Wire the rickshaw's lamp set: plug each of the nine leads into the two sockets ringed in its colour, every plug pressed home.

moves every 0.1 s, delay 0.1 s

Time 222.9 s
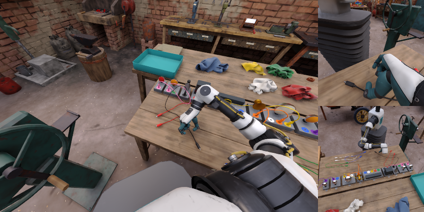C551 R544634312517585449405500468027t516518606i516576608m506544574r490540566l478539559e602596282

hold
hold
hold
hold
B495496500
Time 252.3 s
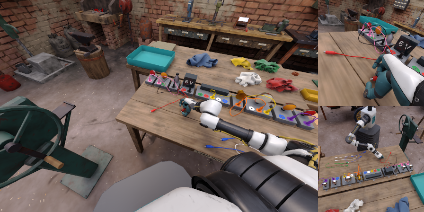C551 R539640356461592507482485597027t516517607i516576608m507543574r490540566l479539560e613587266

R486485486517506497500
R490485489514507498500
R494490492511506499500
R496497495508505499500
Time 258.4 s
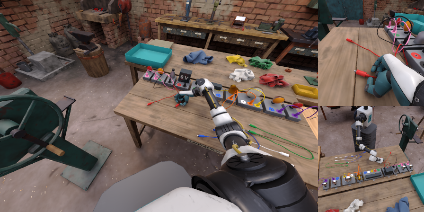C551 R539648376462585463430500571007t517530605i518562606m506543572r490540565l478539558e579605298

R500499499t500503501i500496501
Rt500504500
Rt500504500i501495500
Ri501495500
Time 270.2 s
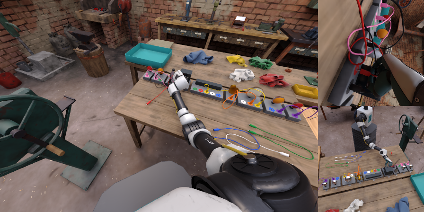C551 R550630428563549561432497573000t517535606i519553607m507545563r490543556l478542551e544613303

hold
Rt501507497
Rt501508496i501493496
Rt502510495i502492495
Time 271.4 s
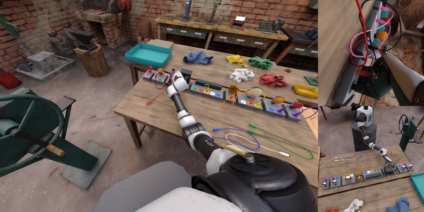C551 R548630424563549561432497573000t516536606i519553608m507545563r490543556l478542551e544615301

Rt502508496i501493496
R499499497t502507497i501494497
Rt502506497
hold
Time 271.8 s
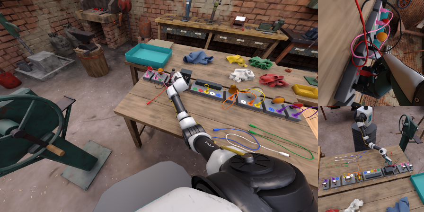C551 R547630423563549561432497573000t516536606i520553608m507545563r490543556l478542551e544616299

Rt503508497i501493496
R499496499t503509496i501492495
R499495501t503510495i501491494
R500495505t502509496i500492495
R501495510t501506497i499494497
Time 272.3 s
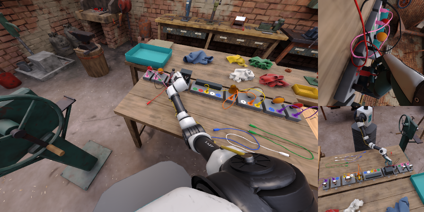C551 R547630424563549561432497573000t516537606i520553608m507545563r490543556l478542551e544615300

R502496509t502506497
R502497506
hold
hold
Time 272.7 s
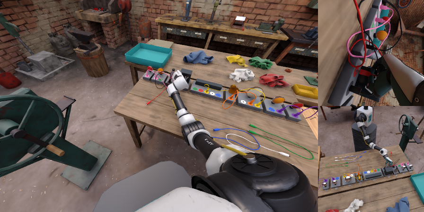C551 R548629427563549561432497573000t517536606i519553608m507545563r490543556l478542551e543613303

hold
R500499497
R501499496
R501500496
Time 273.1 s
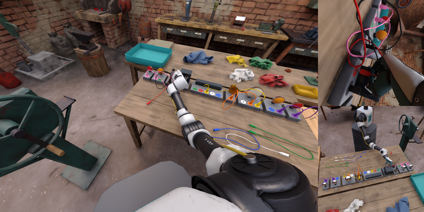C551 R548629426563549561432497573000t517536606i519553608m507545563r490543556l478542551e543613302

R500500498
R499501499
R499501499
Rt502507497
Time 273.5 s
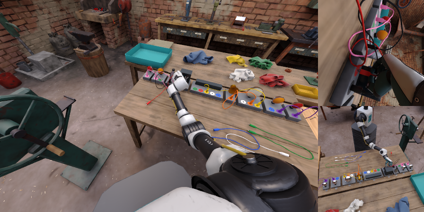C551 R548630427563549561432497573000t516536606i519553608m507545563r490543556l478542551e543613302

Rt502508496i502492495
Rt502510496i502491495
Rt503511495i502490494
Rt502512494i500489493
Rt502513493i500487492
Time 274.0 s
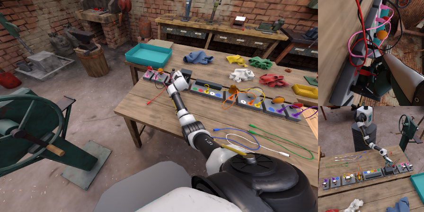C551 R548630427563549561432497573000t517537606i521553608m507545563r490543556l478542551e543613302

hold
hold
R499500497
R499501495
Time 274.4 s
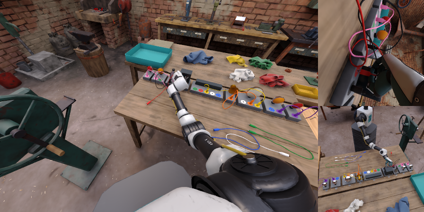C551 R548630427563549561432497573000t516537606i520553608m507545563r490543556l478542551e543613302

R498501494
R498502493
R498503493
R499503493
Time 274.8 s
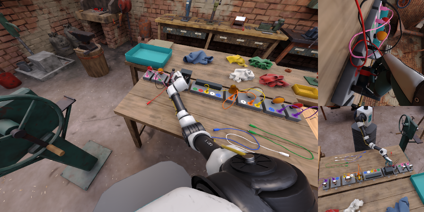C551 R548630425563549561432496573000t515538606i520553609m507545563r490543556l478542551e544614301

R499504493
R499505494
R499505495499500499500
hold
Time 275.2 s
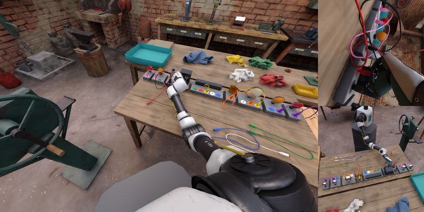C551 R547630424563548561432496573000t516538606i519554609m507545563r490543556l478542551e544615300

hold
hold
R500505496505500506500
R501505494510500510500
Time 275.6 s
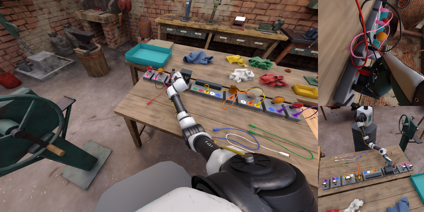C551 R547630424563548562432496573000t516538606i519554609m507545563r490543556l478542551e544616300

R502506494508499508500
R501508496t504511494i502488492
R500510498
R500512498
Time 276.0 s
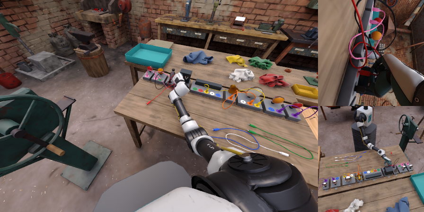C551 R547630424557547567432482571000t515538605i519554609m507545563r490543556l478542551e547618297

R500514496
R500515495
R501515495498501500500
R503515497
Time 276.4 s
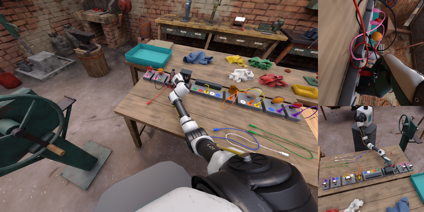C551 R547631424557547568432481571000t514539605i519554608m507545563r490543556l478542551e548618297

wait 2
R502514497
hold
R502513497t505509496
R501508499t505507498i502491495m500499502r500499502l500499501
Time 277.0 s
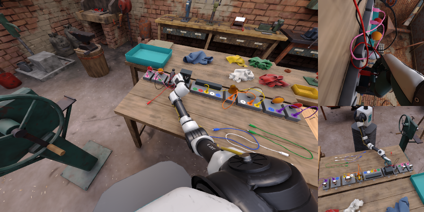C551 R548631424557547567432481571000t514539604i519554608m507545563r490543556l478542551e548618297

R500504500t504503500i500497498m500499506r500499503l501498505
R501507500t504500502i500501500m500497509r500498508l501498508
R502511499t503500502i499501500m500499508r500499505
R501512498t504500501m500499504
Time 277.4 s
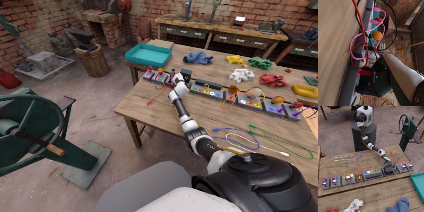C551 R548631424558547567432482571000t515538605i519556608m507542570r490541561l479539557e547618297

R499513497m500500502r500500502l500500502
R499514496t505499501m499501502
R500515495i500498499r500499503
R502512495t504504499i501494497m500501500r500499501l500500499
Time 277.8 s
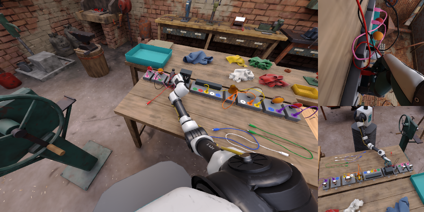C551 R548633424558547567432482571000t515537606i518559609m506543573r490541564l479539559e547618297

R503508497t502510495i502489494m500500497r500500497l501500497
Rt501513493i503486492m500500497r500500497
R501503499m500500497r500500497
Rm500500497r500500497l501500498
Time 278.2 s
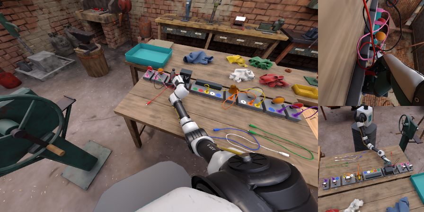C551 R548635423558548566432482572000t517537606i518560609m506543571r490541563l479539557e548618296

Rm500500497l500500498
Rm500500497r500500497l500500498
Rm500500497r500500497l500500498
R500502498
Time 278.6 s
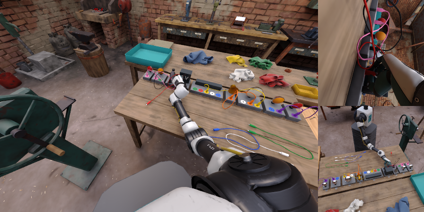C551 R548635423558548566432482572000t517537606i519560609m506543567r490541560l479539555e547618296

R499500499t501504497i501493495m500500501r500500501l501500500
R498498500t499491501i499506498m500500506r500499503l500500503
R497497499t499483501i498515499m500499507r500500506
R495495496t499481501i497517500m500500506
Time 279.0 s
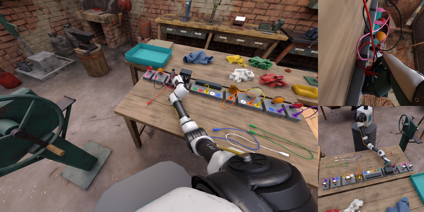C551 R548635423558548566433483572004t517533606i519562607m506543569r490540561l479539555e547618296

R492492492t499487500i497515499m500501504r500501504l500500502
R488489488t500495500i498510499r500500502
R483483483t500499500l500500502
R480480481i499501500l500500502
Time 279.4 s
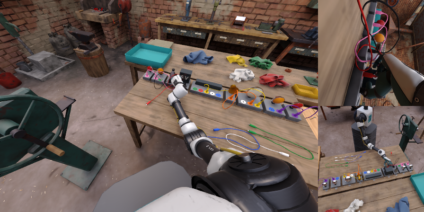C551 R544632420558548566432483572030t516517607i516580607m506544574r490540565l478539558e545620293

R486486486i500496501
hold
Ri500496500
Ri500498500
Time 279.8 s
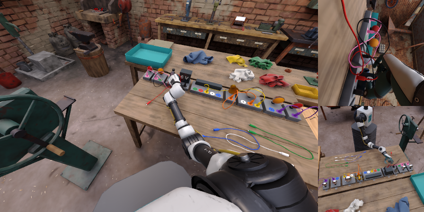C551 R539628415558548566432483572028t516517607i516578608m506544574r490540566l478539559e544622291

hold
hold
R493492492
R486486486498500502500
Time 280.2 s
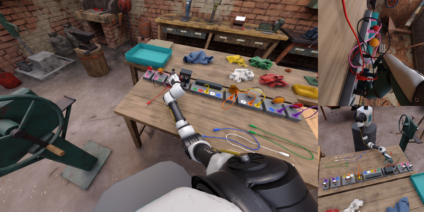C551 R539628415558548566432483572028t516518607i516576608m506544574r490540566l478539559e544622291

R480481482493499506500
R477479481488498511500
R473478479482497515500
R471480478477496519500
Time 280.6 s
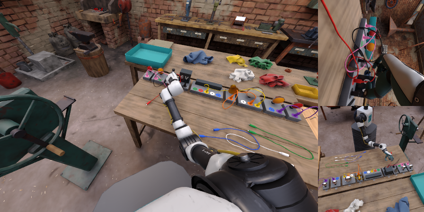C551 R533623409553558562433484572028t516518607i516576608m506544574r490540566l478539559e540622290

R471483479475495521500
R473487481475496521500
R474491483474496521500
R474495484474496521500
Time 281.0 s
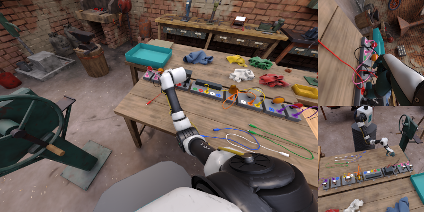C551 R520618400529587540432489573028t516518607i516576608m506544574r490540566l478539559e537617298

R475499484474496521500
R475503484474496522500
R475507484474496522500
R475511484475497521500
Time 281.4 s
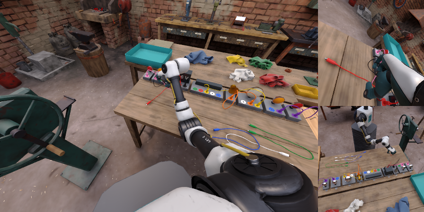C551 R507618391496600502429496571028t516518607i516576608m506544574r490540566l478539559e541609307

R474515483476497521500
R474519483478497519500
R477523485482497515500
R480524487488498511500
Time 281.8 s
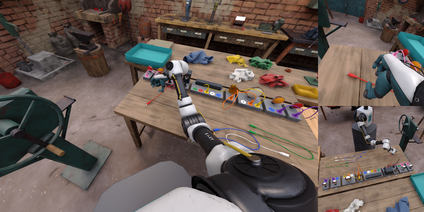C551 R497624384473592472427499568028t516518607i516576608m506544574r490540566l478539559e542607309

R487521490494500506500
R493516493498500502500
R497507497
hold
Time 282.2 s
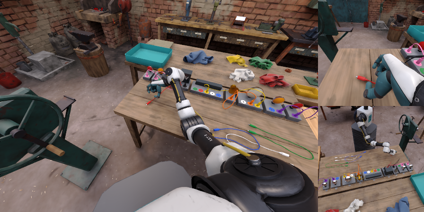C551 R491633380464585461426500567028t516518607i516576608m506544574r490540566l478539559e541609307

hold
hold
R495507494t501505500i501495500
R490516489500499499500
R488522487500498499500i501495500
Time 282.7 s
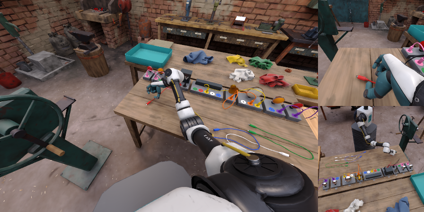C551 R490635380464585461426500567026t516518607i516575608m506544574r490540566l478539559e541610306

R490521490501498499500i500495500
R493520492t500501500i500495500
R495516494t500498500i500499500
R497511496t500503498i501495498m500500499l501500499
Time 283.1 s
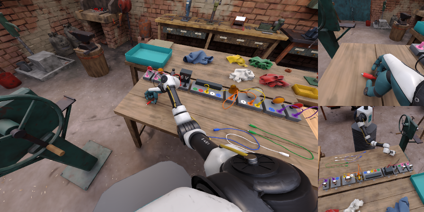C551 R486645375466585460424500565018t517523607i517568608m506544574r490540566l478539559e538613302

R498507497t500504500i500499500m500499500l501500500
R499502498
Rt500503499i500497499
R499500498500499500500t501509497i502490496m500500497r500501498l500500498
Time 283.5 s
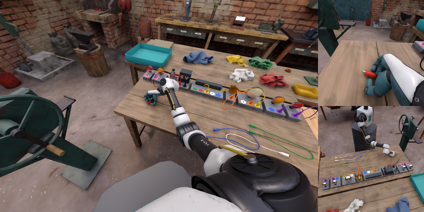C551 R485648375466585461424500565014t517526606i517566608m506543574r490540566l479539559e537614302

Rt501515494i503485493m500500497r500500497
Rt500499501i499504502m500501501r500500501l500500501
R500498499i498509504
Rt500493503i498511504r499500503
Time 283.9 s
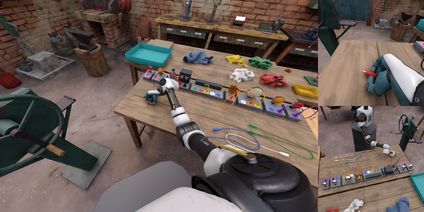C551 R485648375467585460424500564003t518533604i519558605m506543572r491540564l479539558e537614302

Ri499505502m500500502
Ri499503501
hold
Rr500500499
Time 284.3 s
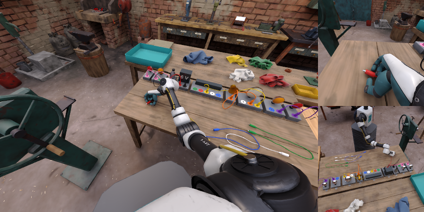C551 R485648375466585460424500565014t518527607i517567608m506543574r490540567l479539560e537614302

Rt500501500i500499500
Rt500505500i501495500
hold
Ri501495500
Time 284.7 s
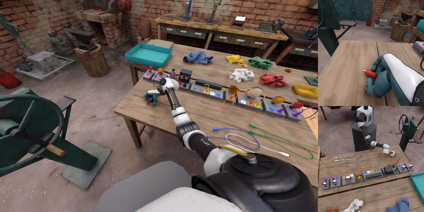C551 R485648375466585460424500565010t518529607i518565608m506543574r490540566l479539560e537614302

Ri500495500
Ri500495500
Rt499497500i500495500
Rt499499499i500499499m500500499l500500499
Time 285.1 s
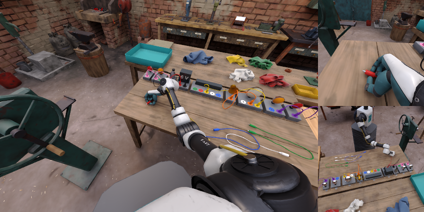C551 R485648375467585460424500565005t518532607i518559608m506543575r490540566l479539560e537614302

Rt500502498i501498498m500500497r500501498l500500498
Rr500500497l501500497
Rt500504499i500497499m500500497r500500497
Rt500501500i500498500m500500497r500500497l501500497
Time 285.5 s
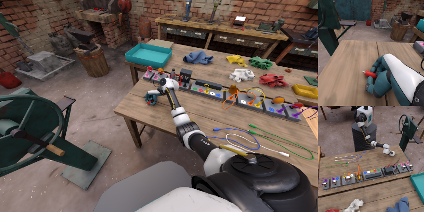C551 R485648375467585460424500565004t518532605i519558607m506543572r490541564l479539558e537614302

Rm500500497r500500497
Rm500500497r500501498
R502493498t500503499i501496498m500500497r500501498l500501498
R505485497501500499500t500504499i501495498m500500497r500501498
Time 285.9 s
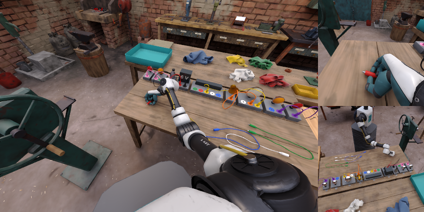C551 R485648375467585460424500565003t518532606i519558607m507544568r490540561l479540555e537614302

R515477496503501497500m500500497r500501497l500500498
R527474493505501494500t500505498i501494497m500500497l500501498
R542475491509502490500t500506497i501493497m500501498r500501498
R552479489512503486500t500508496i501491496m500501498r500501498l500501498
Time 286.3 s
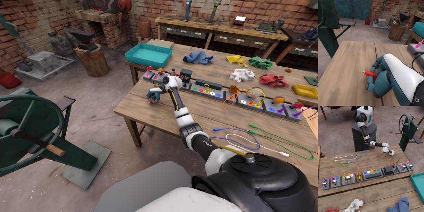C551 R494640373471589465424501566002t518533606i519557607m507544564r490542558l478541553e546616299

R560482488515503483500t501509496i502490495
R564484488518504480500t501510495i502489494r500501499
R565488488519504478500t501511494i502489493
R565490489520504477500t502511494
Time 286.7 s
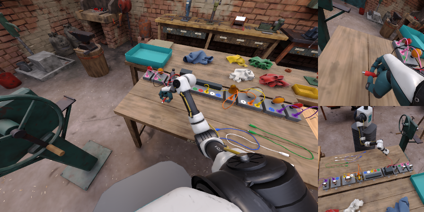C551 R516634370490598485428503570002t517534606i520557608m507545563r490542556l478541551e561618292

R564492492521505476500
R565493496522505475500i502489494
R563494504522505475500
R562494514522504475500
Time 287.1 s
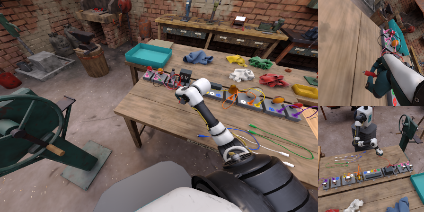C551 R544631369523596515435504576002t518534606i519557607m507545563r490543556l478541551e585614280

R556495526521504476500
R551495538520505477500
R543497547518505479500
R536498550516504481500
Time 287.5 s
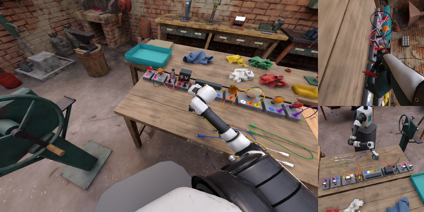C551 R569628380554575539441501581002t518534606i519557607m507545563r490543556l478541551e594609275

R530501547514503485500
R525503542511502489500
R517505532507501493500
R511507523504501496500t501512494i502488494
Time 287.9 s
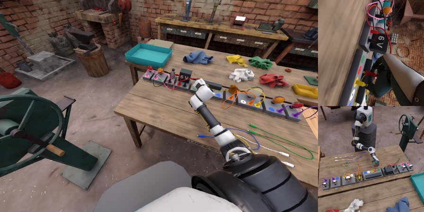C551 R584628400570553548444498583002t518534606i519557607m507545563r490543556l478541551e583614281

R505505513
Rt501510495i501490495r499501499l500501500
Rt501506497i498494497m500501499
R499499498
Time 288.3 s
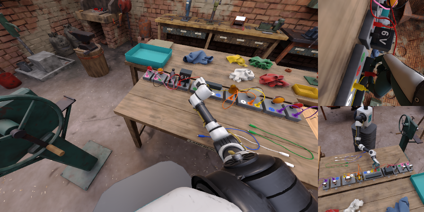C551 R587630406572548549445497584001t516534606i521557608m507545563r490543556l478542551e578615285

hold
hold
hold
R500500500498500505500
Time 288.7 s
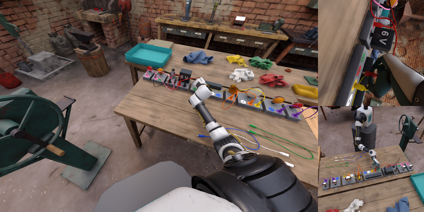C551 R587630406572548549445497584002t517534606i519557608m507546562r489544556l478542551e578615285

R501503501497499510500
R501503501498499508500
R501503499
R500503499
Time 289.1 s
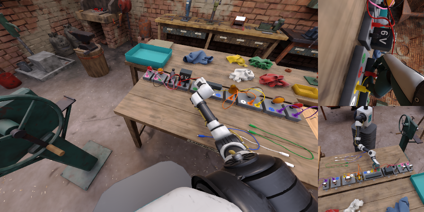C551 R587632407567556548445495583002t517534606i519557608m507546562r489544556l478542551e580614286

R499503499
R499503499500500500500
R500504498
Rt502507497i501492496m500500501
